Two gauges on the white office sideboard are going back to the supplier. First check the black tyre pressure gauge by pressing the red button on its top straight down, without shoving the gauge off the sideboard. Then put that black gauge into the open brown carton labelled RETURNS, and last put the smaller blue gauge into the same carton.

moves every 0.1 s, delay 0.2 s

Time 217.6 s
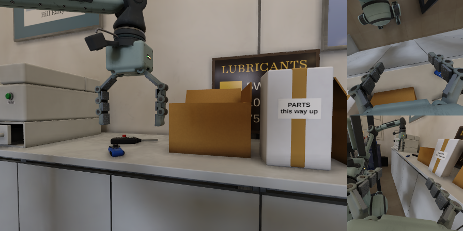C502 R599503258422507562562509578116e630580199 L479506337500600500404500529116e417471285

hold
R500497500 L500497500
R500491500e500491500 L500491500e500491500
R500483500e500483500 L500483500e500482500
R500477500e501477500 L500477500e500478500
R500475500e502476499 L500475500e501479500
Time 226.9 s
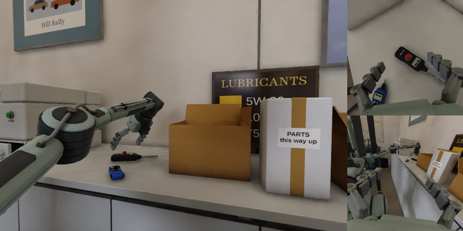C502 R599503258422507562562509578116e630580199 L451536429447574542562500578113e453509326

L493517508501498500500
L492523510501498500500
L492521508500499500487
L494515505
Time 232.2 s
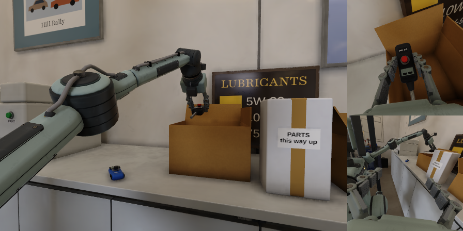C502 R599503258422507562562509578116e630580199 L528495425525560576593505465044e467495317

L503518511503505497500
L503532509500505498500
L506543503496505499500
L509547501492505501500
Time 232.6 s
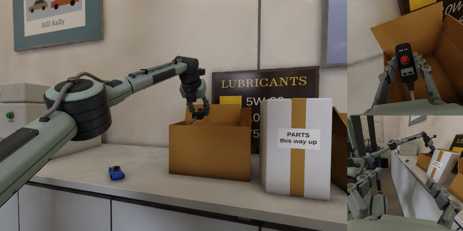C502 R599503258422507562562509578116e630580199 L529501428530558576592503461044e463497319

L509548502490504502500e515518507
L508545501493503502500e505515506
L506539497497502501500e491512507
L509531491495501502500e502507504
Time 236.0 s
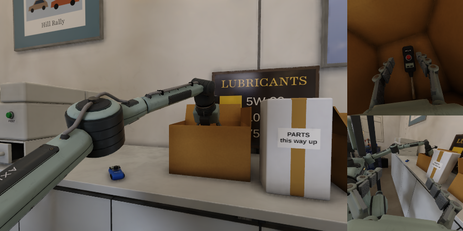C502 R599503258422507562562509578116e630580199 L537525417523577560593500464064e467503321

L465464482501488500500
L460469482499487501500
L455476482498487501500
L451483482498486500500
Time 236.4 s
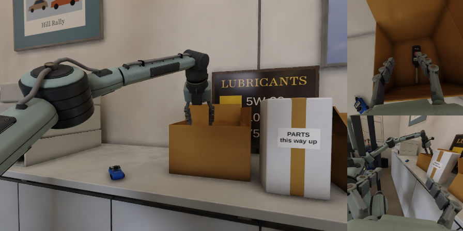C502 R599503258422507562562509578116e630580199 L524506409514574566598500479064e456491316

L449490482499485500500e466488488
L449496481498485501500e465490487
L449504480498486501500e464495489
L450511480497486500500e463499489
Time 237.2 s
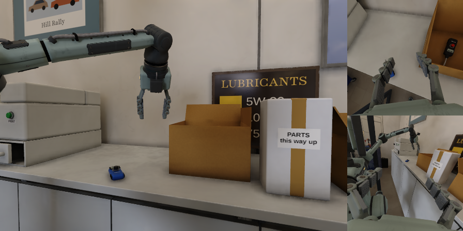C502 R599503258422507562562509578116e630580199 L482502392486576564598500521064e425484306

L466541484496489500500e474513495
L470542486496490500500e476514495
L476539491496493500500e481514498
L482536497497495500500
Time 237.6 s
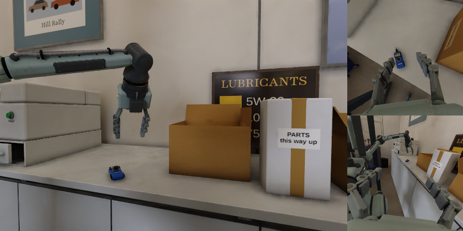C502 R599503258422507562562509578116e630580199 L465518384476579557593500538064e411490303

L489527501
L495518503499499500500
L498509502
hold
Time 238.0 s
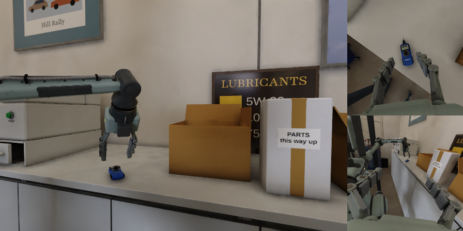C502 R599503258422507562562509578116e630580199 L457533382472581552589502545064e404496303

hold
hold
L499507507501499499500
L497516513502498499500
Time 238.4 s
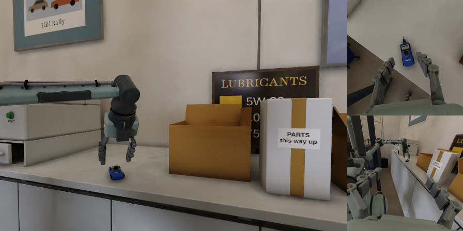C502 R599503258422507562562509578116e630580199 L456535382472581552589502545064e403497304

L495522514501498499500
L495523511500499499487
L496518508e498505502
L498512505
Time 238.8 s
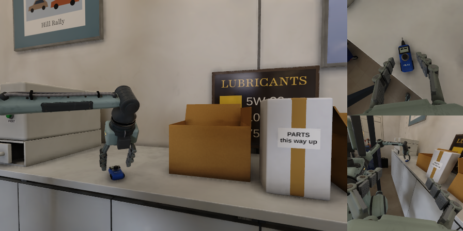C502 R599503258422507562562509578116e630580199 L455542387472581552588500547064e403500305

L499505502
hold
hold
L500500500500500500460
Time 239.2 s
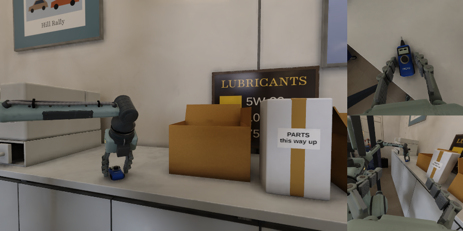C502 R599503258422507562562509578116e630580199 L454547389472581552588500548051e403502306

L500500500500500500460
L500500500500500500460
L500500500500500500490
L500500500500500500490
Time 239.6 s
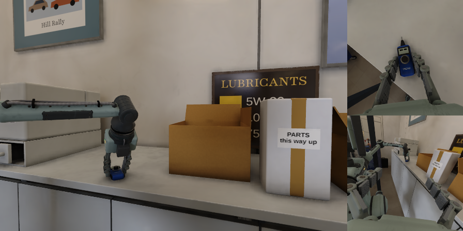C502 R599503258422507562562509578116e630580199 L454547389472581552588500547039e403502306

L500500500500500500490
hold
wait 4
L502487501501501500500
L504473503
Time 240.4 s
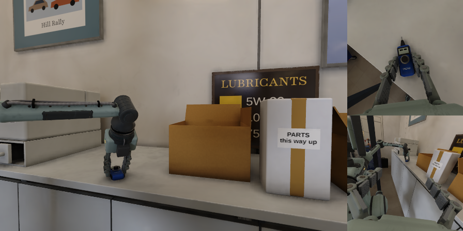C502 R599503258422507562562509578116e630580199 L454547389472581552588500547039e403502306

L510461506500502501500
L515454510501504502500e522480502
L520451513502505502500e527478502
L523452514502505502500e530480503
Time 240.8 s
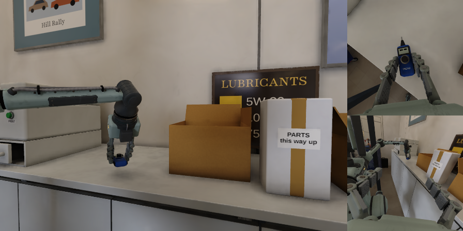C502 R599503258422507562562509578116e630580199 L457534391473580553589500545039e406499307

L527455514502506502500e533483504
L530457514502507502500e535484504
L535460512503508502500e537486504
L539464511504509503500e538488503
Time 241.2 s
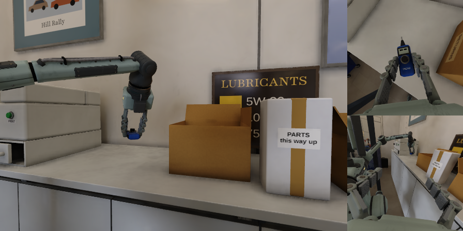C502 R599503258422507562562509578116e630580199 L468514397475579557593502537039e419489308

L543470511504510503500e540492503
L547476511503510502500e541495504
L550483511503510501500e542498504
L551489512503510500500e541501503
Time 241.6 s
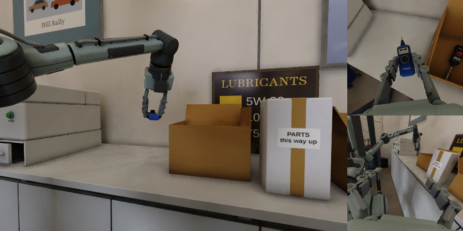C502 R599503258422507562562509578116e630580199 L483500402480576562596504526039e437484310

L550497513503511499500e538506504
L546503513503510499500
L535507511503508499500
L523507508502506499500
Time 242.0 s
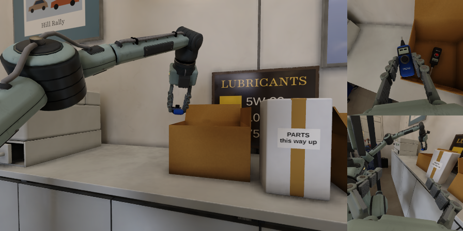C502 R599503258422507562562509578116e630580199 L507495407491574567600504509039e456485311

L510504505
L502502502501501500500
hold
hold
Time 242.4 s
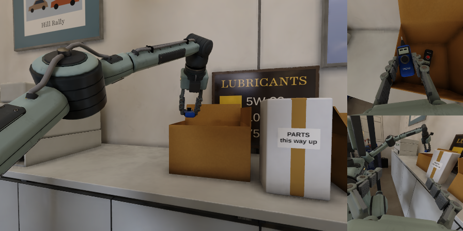C502 R599503258422507562562509578116e630580199 L516498410496572569600503502039e464488313

hold
hold
L508507505500503499500
L516516511501506499500
L518530517500508499500
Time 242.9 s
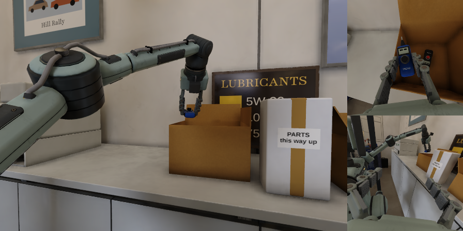C502 R599503258422507562562509578116e630580199 L516498410496572570600503502039e463488313

L516539520499509499500
L510543524496509499500
L507544525494510500500
L503546520495509500500e505523511
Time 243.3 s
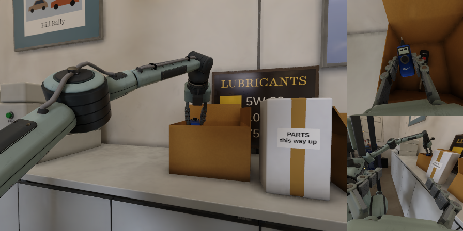C502 R599503258422507562562509578116e630580199 L522507416504572569600502492039e464495318

L500546512496507500500e492518510
L495540507495504501500
L497535505493502501500
L498528504494501501500
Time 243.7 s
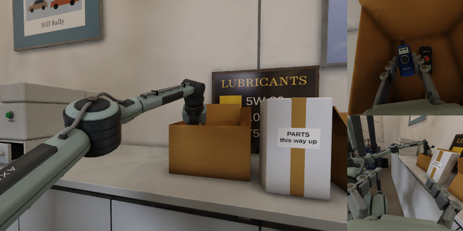C502 R599503258422507562562509578116e630580199 L525530426514578562598500478039e467506323

L500522502497500501500
L499515500
L499509499
L500504500
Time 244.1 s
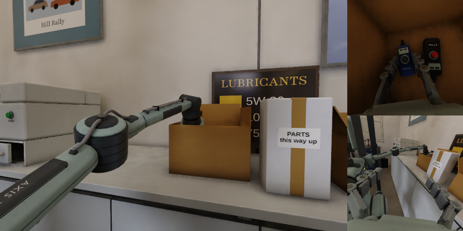C502 R599503258422507562562509578116e630580199 L524543427514582555597500476039e470513325

hold
L500501500499500500500
hold
L500501499
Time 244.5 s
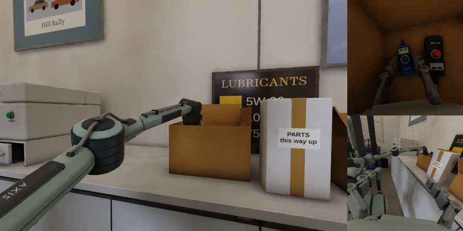C502 R599503258422507562562509578116e630580199 L524545427514582555597500476039e468513325

hold
hold
L500501500499500500516
hold
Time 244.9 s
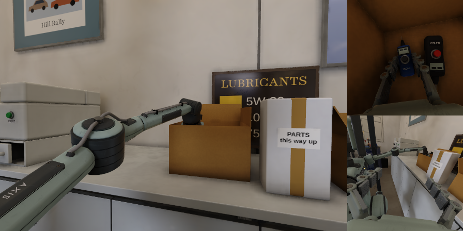C502 R599503258422507562562509578116e630580199 L524545427514582555597500476039e468513325

hold
hold
hold
hold
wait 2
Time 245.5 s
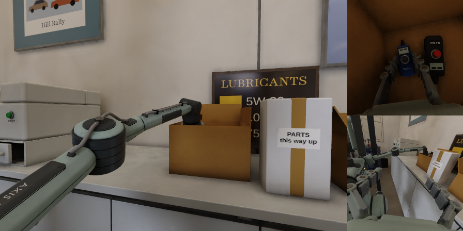C502 R599503258422507562562509578116e630580199 L524545427514582555597500476039e468513325

hold
hold
L500498500
L500489499501500500500
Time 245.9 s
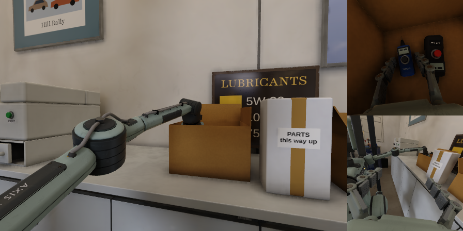C502 R599503258422507562562509578116e630580199 L524546427514583554597500476055e468514325

L500477497502500500500
L500465493504500499500
L501458489506500499500e484475494
L501455486507500498500e479472492
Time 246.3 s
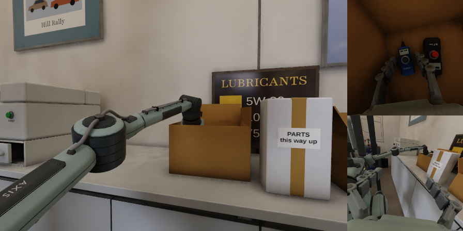C502 R599503258422507562562509578116e630580199 L524541427514582556597500476055e469512324

L502455482507500498530
L505457478506500499500
L507459475505501499500
L505462471504502499500
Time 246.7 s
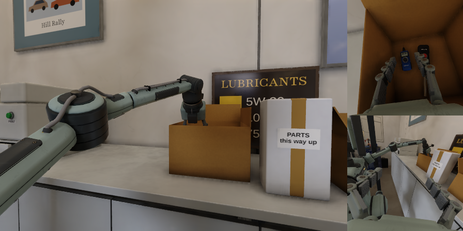C502 R599503258422507562562509578116e630580199 L524522421516576564597500476055e460501321

L502465467503503499500e479478486
L498467465503503499500e475478484
L495468465504503499500
L495471468503503498500
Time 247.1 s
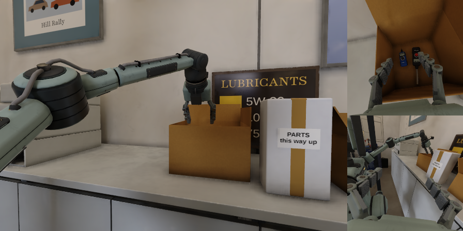C502 R599503258422507562562509578116e630580199 L526505408518571568597500474080e453491316

L495474472503502498500
L497481481
L498486490501501500500
L500493497
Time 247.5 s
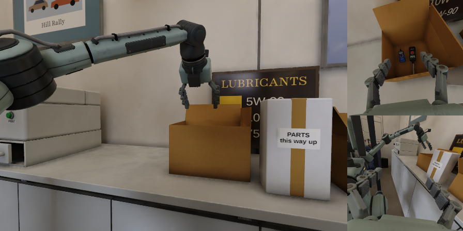C502 R599503258422507562562509578116e630580199 L524492394523566572595499470085e442484311

hold
hold
hold
hold
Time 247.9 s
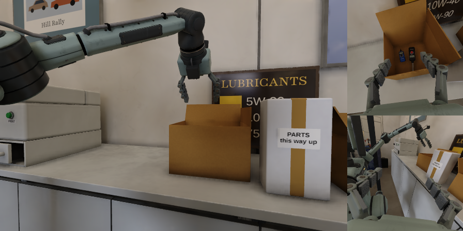C502 R599503258422507562562509578116e630580199 L524488391523565572595500469085e441483309

hold
hold
hold
hold
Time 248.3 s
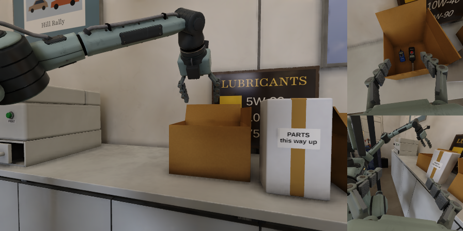C502 R599503258422507562562509578116e630580199 L524488391523565572595500469085e441483309

hold
hold
hold
hold
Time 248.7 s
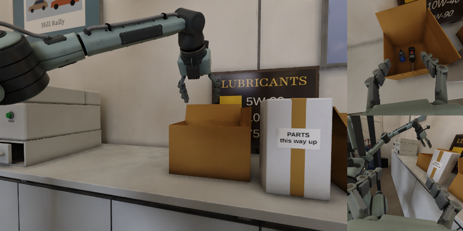C502 R599503258422507562562509578116e630580199 L524488391523565572595500469085e441483309

done
